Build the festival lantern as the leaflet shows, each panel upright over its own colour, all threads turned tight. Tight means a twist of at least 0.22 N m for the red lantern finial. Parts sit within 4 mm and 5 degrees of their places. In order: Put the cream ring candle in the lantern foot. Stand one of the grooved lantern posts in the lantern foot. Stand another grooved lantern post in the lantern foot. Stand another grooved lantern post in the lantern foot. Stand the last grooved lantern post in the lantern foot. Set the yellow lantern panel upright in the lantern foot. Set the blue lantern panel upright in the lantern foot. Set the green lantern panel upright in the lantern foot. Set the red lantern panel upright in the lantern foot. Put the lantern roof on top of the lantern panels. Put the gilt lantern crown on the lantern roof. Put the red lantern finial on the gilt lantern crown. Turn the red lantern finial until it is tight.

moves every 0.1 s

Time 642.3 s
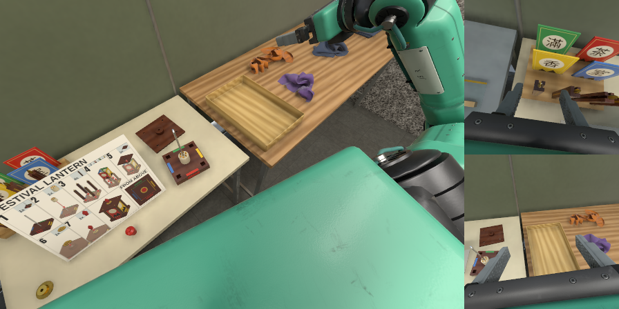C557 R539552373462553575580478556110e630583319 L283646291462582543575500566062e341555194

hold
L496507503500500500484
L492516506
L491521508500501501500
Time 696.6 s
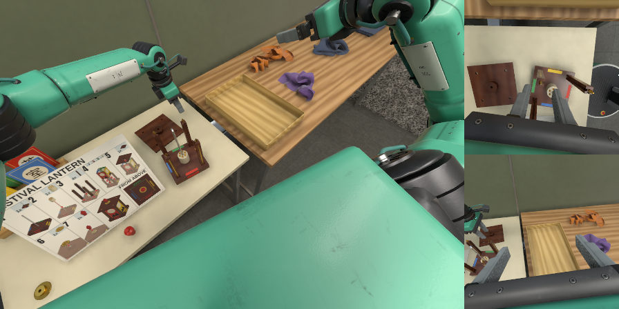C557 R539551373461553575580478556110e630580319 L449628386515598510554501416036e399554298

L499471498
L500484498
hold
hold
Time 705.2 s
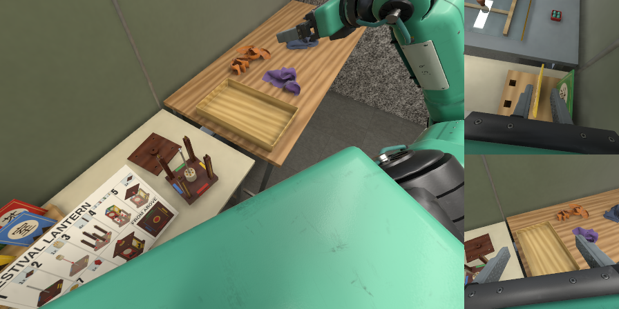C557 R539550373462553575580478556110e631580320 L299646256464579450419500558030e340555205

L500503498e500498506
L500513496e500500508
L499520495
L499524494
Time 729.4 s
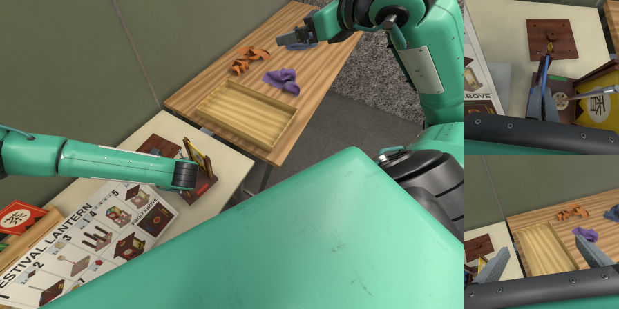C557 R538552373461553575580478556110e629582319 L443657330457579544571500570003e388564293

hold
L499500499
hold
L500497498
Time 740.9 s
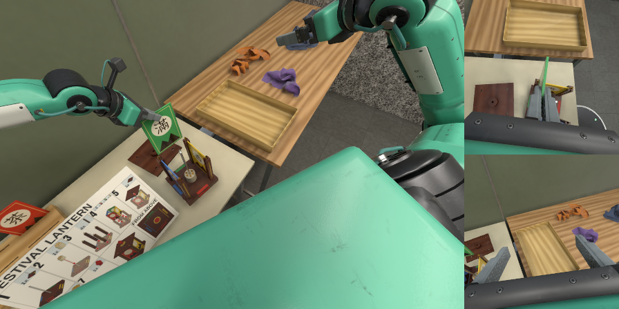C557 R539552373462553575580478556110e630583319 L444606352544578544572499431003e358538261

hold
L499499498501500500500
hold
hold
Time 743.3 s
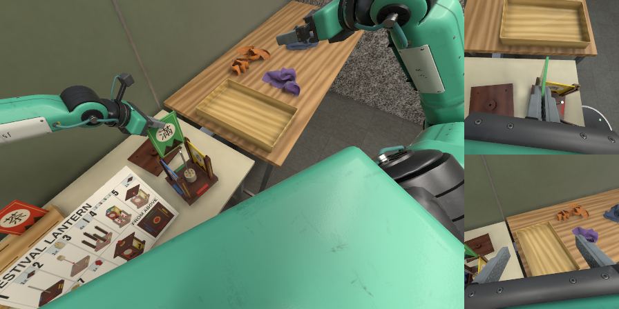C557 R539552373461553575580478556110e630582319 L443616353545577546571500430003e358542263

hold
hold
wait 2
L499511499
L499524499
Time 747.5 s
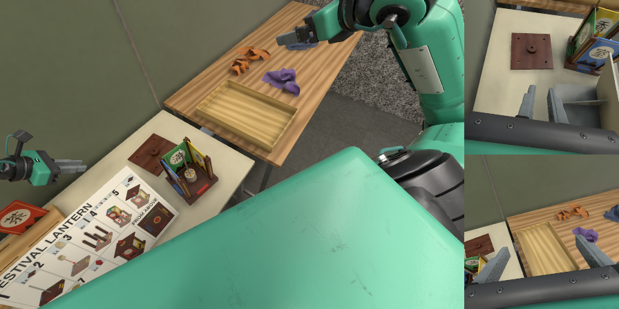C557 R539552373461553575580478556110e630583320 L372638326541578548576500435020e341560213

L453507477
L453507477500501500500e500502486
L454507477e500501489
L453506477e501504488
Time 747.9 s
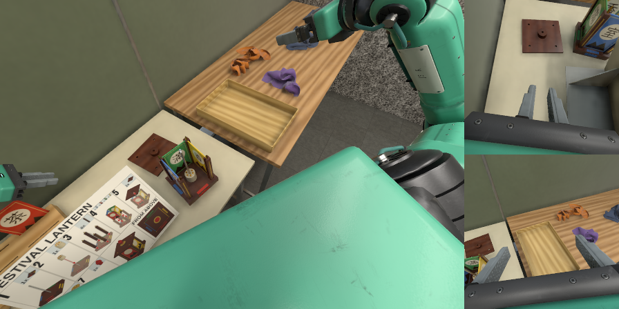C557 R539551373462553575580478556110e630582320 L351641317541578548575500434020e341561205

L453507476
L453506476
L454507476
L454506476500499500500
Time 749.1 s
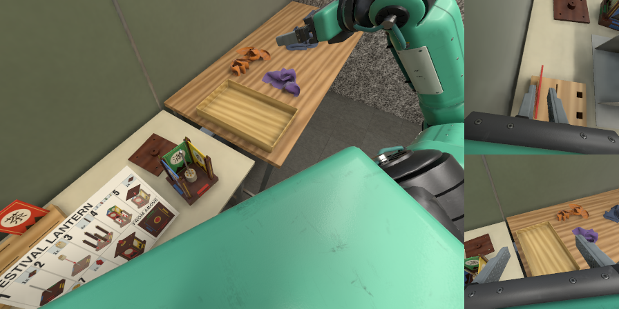C557 R539552373462553575580478556110e630583320 L304648292537578551581500441020e341567200

hold
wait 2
L502498500
L503498500
hold
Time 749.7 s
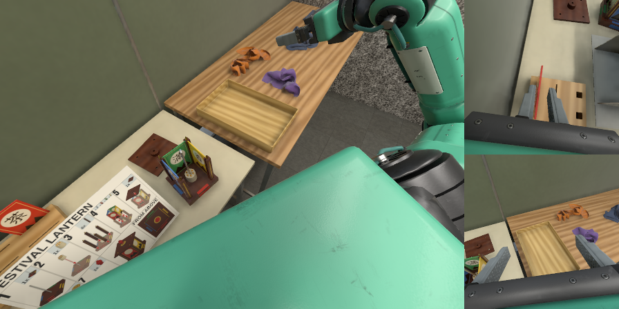C557 R539552373462553575580478556110e630583320 L304648292537578551581500441020e342566200

hold
hold
L500509501500499500510
L500519503
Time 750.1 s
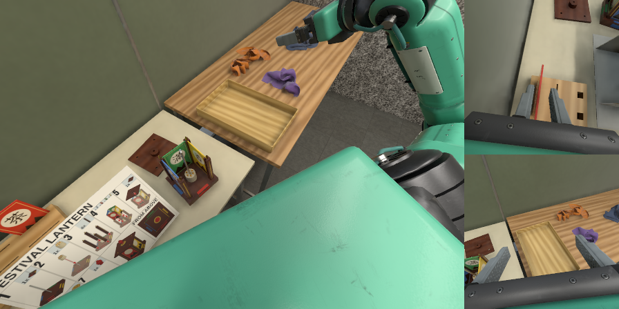C557 R539552373462553575580478556110e630583320 L304651292536578551581500442030e341567201

L502524504
L502523504500499501500
L503521504
L503518503
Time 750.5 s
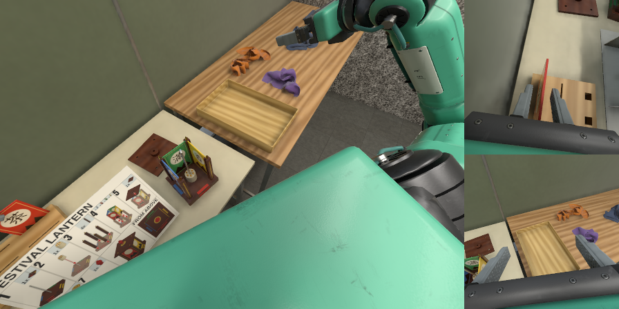C557 R539552373462553575580478556110e630583320 L305661294535578551582501443030e342573205

L503510501
hold
hold
hold
hold
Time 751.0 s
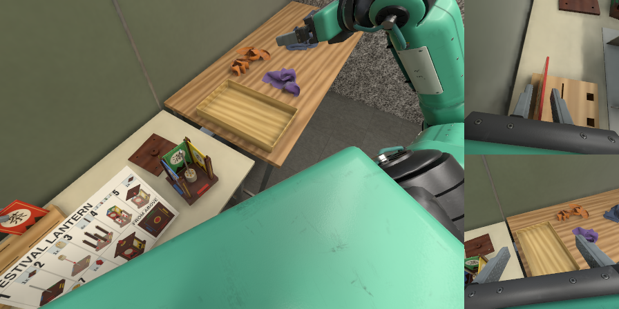C557 R539552373462553575580478556110e630583320 L305663294535578551582501443030e342574207

L500499500500500500470
hold
hold
hold
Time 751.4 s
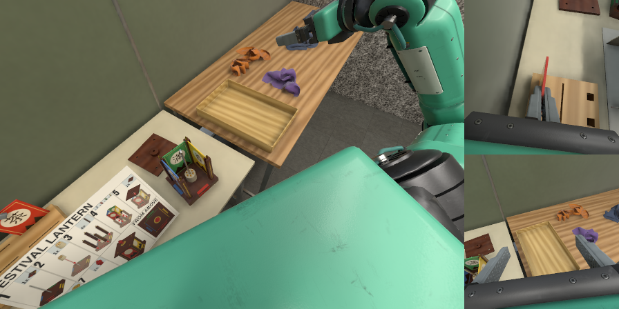C557 R539552373462553575580478556110e630583320 L305663294535578551582501443003e342574207

L501491499
L501478499
L505466500501502500500
L512459504501504500500
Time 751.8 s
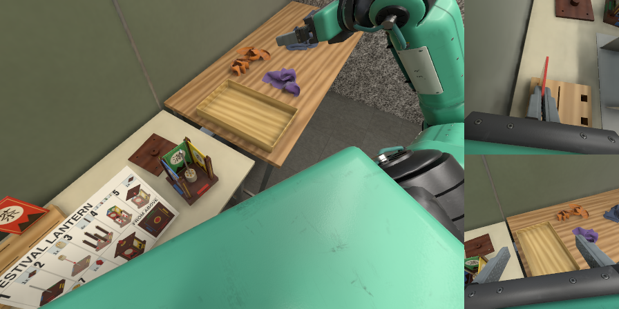C557 R539552373462553575580478556110e630583320 L307653295536578551581501441003e342570203

L521458509500507500500
L532461515499511500500e498481500
L539465518500512500500
L542467518500511500500
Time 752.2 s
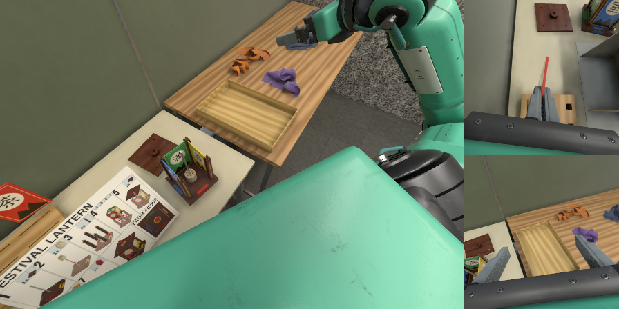C557 R539552373462553575580478556110e630583320 L320637302543578545571501430003e341562200

L544469517500508500500
L545470517500506500500
L546471516500504500500
L547473516
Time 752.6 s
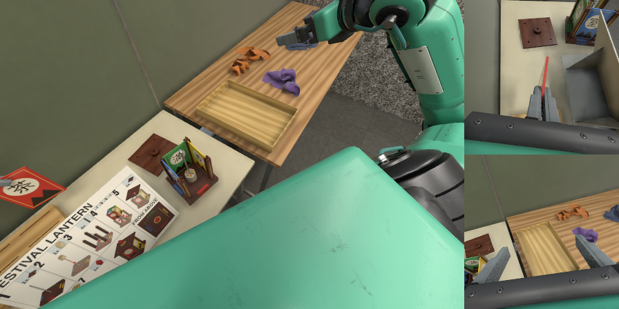C557 R539552373462553575580478556110e630583320 L340624309546578541565501424003e341558199

L547474515500501499500
L547474514e499491504
L548474513e499489506
L548474512e500491507
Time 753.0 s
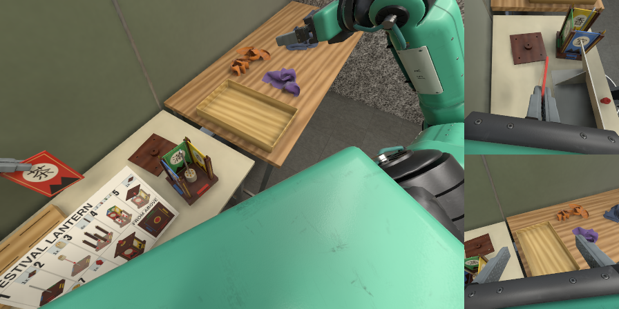C557 R539552373462553575580478556110e630583320 L361613316547578541565500424003e341554200

L548473510500499500500e500490509
L547473510
L548474509
L549475508
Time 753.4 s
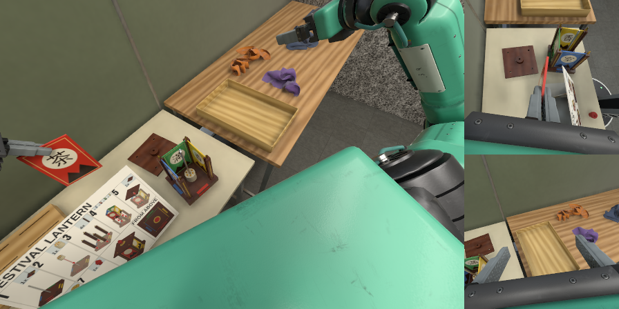C557 R539551373462553575580478556110e630582320 L382601320547578541566500425003e340549205

L549476507
L551479506
L552483504e502488525
L553487503500501500500e503485528
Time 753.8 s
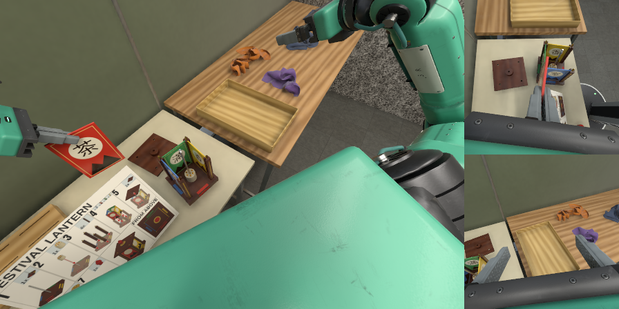C557 R539552373462553575580478556110e630583320 L405593323547578541565500424003e341545213

L554492503e504486531
L554499503500501501500e506490536
L554504503e508489539
L553508502
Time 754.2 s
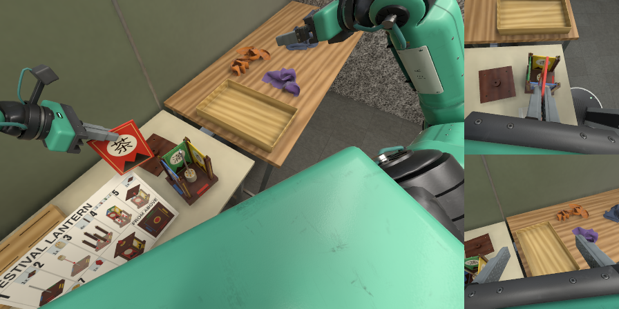C557 R539552373462553575580478556110e630583320 L429594325547579540564500423003e343540228

L552512503
L551515505500499500500
L551516508501497500500
L550517511501495499500e523500551
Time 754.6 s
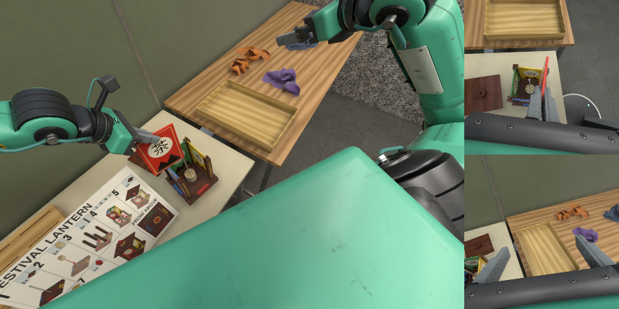C557 R539552373462553575580478556110e630583319 L452601328546578541566501425003e351538249

L545515512501495498500e523504546
L536512511502495499500
L523507507502496499500
L509502502
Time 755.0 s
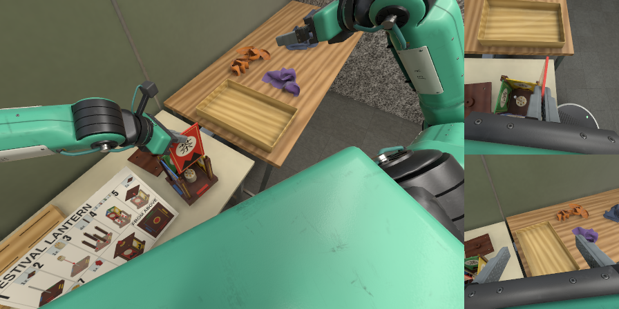C557 R539552373462553575580478556110e629583319 L466606331545577545571500429003e359541265

L500499499500499500500
hold
hold
hold
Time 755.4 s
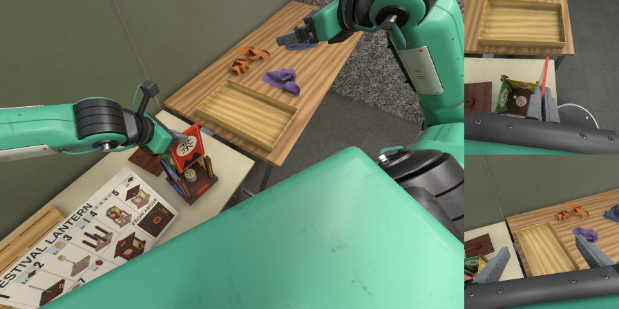C557 R539552373461553575580478556110e630583319 L466606332544577545571500430003e360541266

hold
L499500498
L498500498
hold
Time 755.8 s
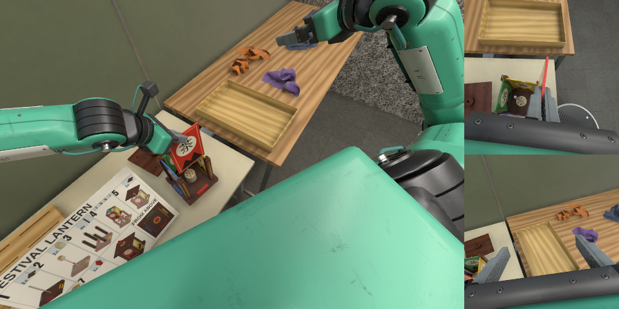C557 R539552373461553575580478556110e630583319 L466606332544577545571500430003e360541266

hold
hold
L500507498500501499500
L500514497
L499515497
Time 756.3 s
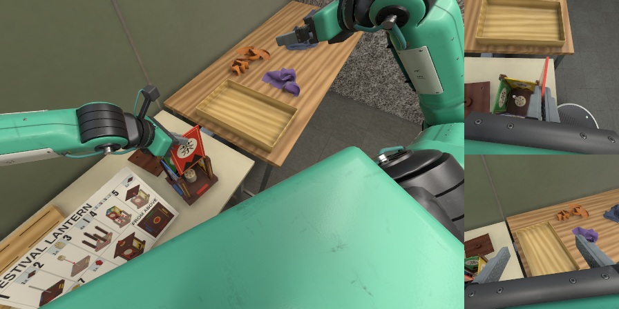C557 R539552373461553575580478556110e629583319 L466609331546577545570500429003e359544266

L499513498e502508503
L500508499
hold
hold
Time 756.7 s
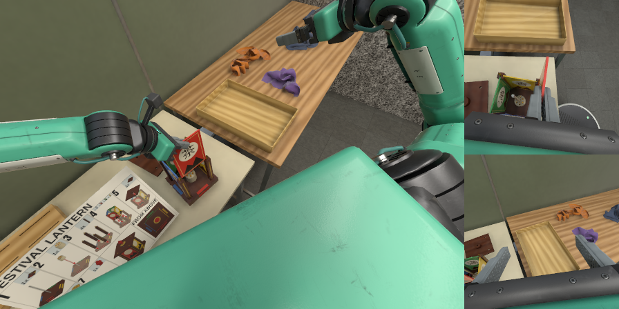C557 R539552373461553575580478556110e629583319 L466613331545577545570500429003e360546266

hold
L499499498
hold
L499499498
L499499498
hold
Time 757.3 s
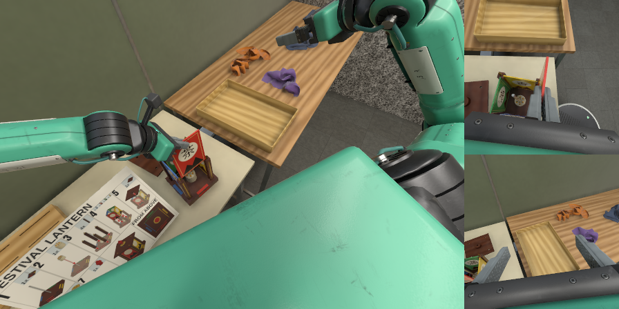C557 R539552373461553575580478556110e630583319 L465613331545577545570500429003e359546266

hold
L499501498
L499503498
L499507498500501500500
L499508498
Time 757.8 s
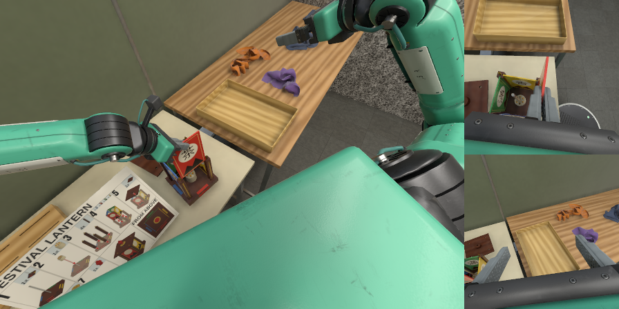C557 R539552373461553575580478556110e630583319 L465615331546577544570500428003e359547266

L500505498
hold
hold
hold
hold
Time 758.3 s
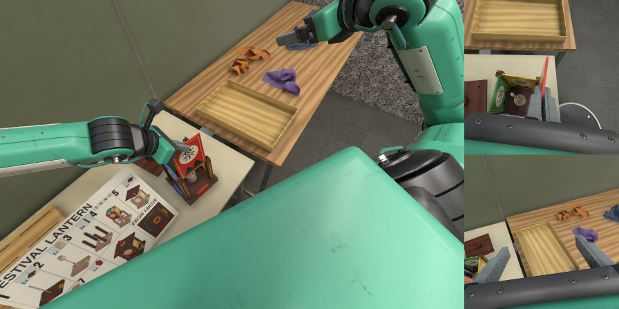C557 R539552373461553575580478556110e630583319 L465617331546577544570500428003e359549266

L499512499
L499525499e500518502
L500533499e502525503
L500536499e503528503
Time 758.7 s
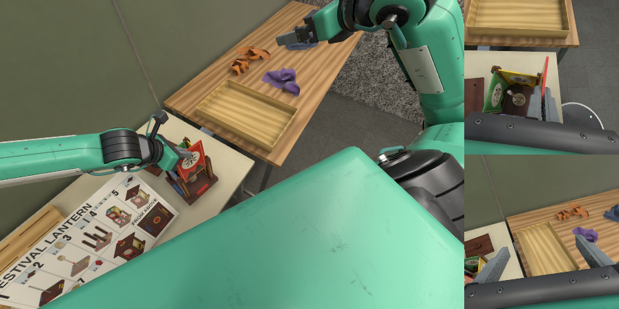C557 R539552373461553575580478556110e630583319 L465628331546577544570500428003e360555267

L500538499e504531502
L500539499e504530501
L500539499e504529500
L500538499e504528499
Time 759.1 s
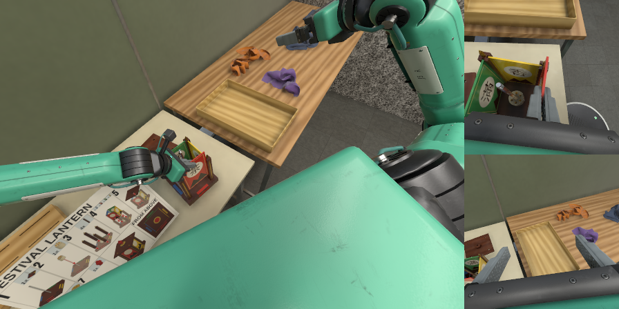C557 R539552373461553575580478556110e630583319 L466644331546577544569500428003e362569268

L499533499e504523499
L499527499e504519499
L500519499e503514499
L500511499e503509500
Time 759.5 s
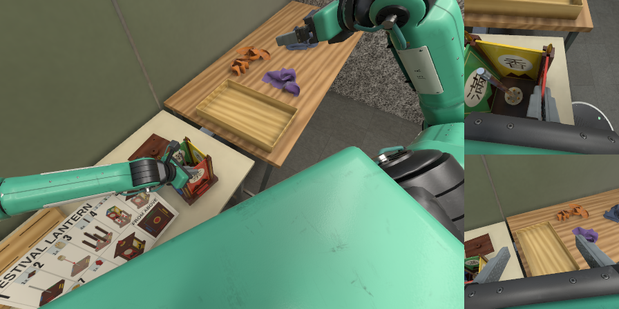C557 R539552373461553575580478556110e630583319 L466656331546577544570499428003e363578267

L500505499e501504500
Le501503500
hold
hold
L500503500500499500517
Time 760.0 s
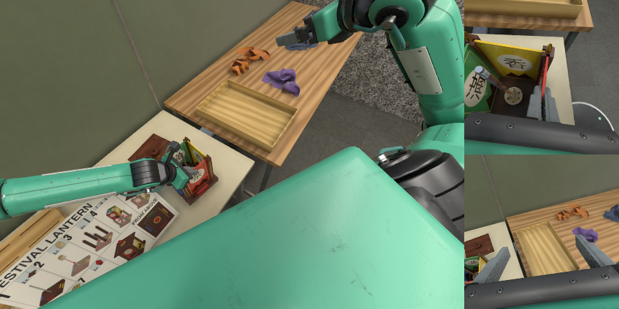C557 R539552373461553575580478556110e629583320 L466657331546577544569500428003e363579267

hold
hold
hold
L499496497
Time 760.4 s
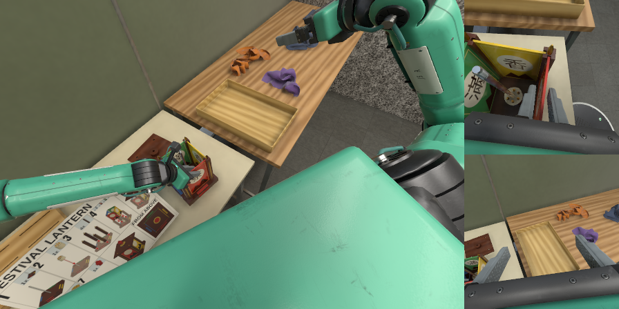C557 R539552373461553575580478556110e629583319 L466658331545577544570500429020e364580267

L498485496
L496473496e493478500
L492464493500499500500e489471496
L486460491499496500500e487469491
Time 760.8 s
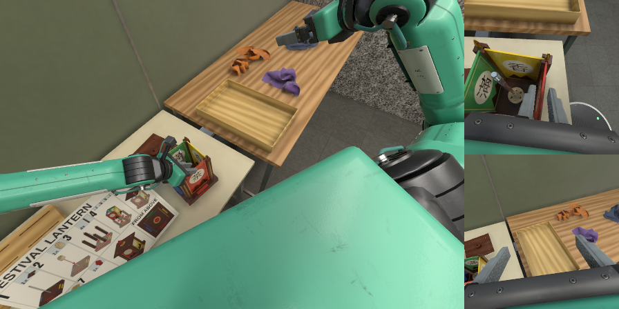C557 R539552373461553575580478556110e630583319 L464647330545577545571500429020e361572265

L473463496498492501500
L462471503498488503500
L458481515497487503500
L458491526497489502500e495482494
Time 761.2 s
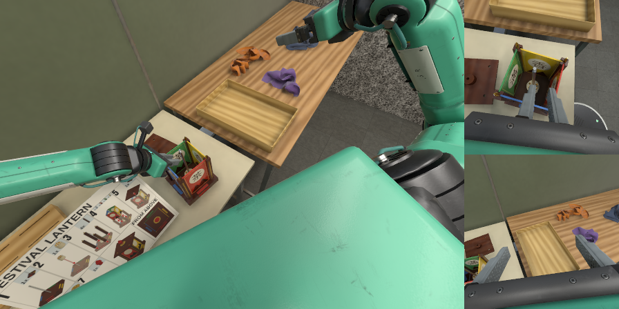C557 R539552373461553575580478556110e630583320 L449635333535580548581500441020e354561259

L460500533497491501500e499486500
L462507534498492501500e502492504
L465512535499494501500e505499508
L467518534499496501500e507504511
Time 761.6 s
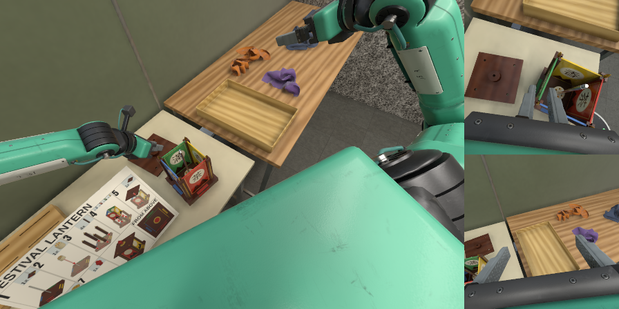C557 R539552373461553575580478556110e629583319 L433638348528582549587499451020e355558259

L470525531498497502500e510509515
L472530529498496502500e511511516
L473533527497495502500
L473536524496494502500
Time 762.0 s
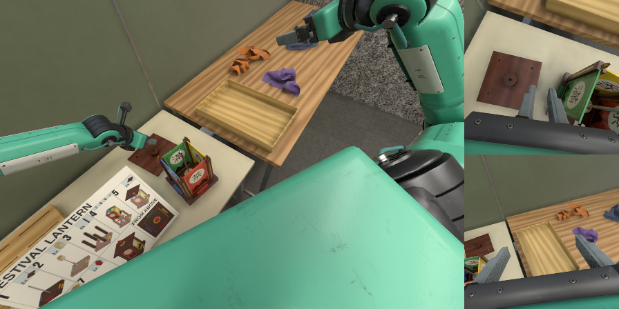C557 R539552373462553575580478556110e630582319 L420650362523585548590500457020e360561266

L473539520495492502500
L473540518495491503500
L474541517495491503500
L476541515496491502500
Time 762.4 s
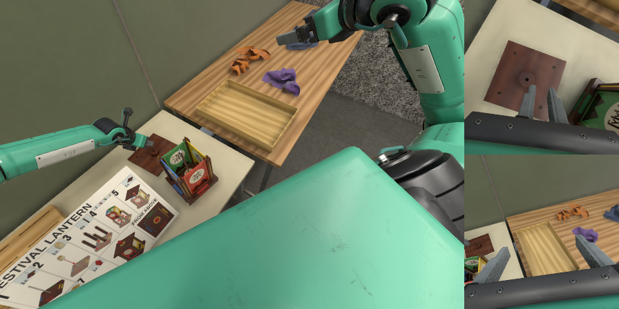C557 R539552373462553575580478556110e630582319 L408668371514589543595500468020e367572273

L481535512497493501500
L485527509498495501500
L491514504500497501500
Le504502502
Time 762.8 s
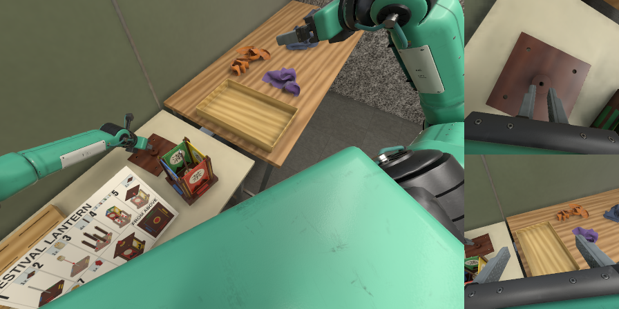C557 R539552373462553575580478556110e630582319 L402680376510591541597500476020e373581276

L499499498
L500499498
hold
hold
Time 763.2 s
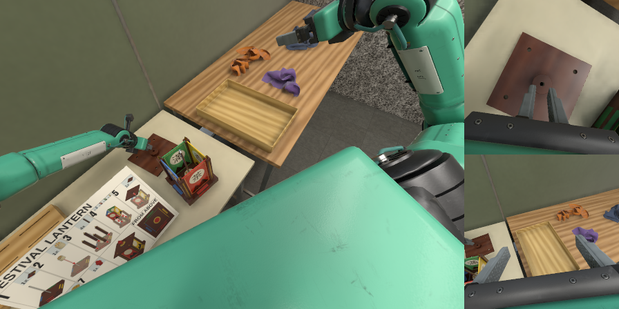C557 R539552373461553575580478556110e630583319 L402681376510591541597501476020e373581277

L501499499
L501498499
hold
L500499499
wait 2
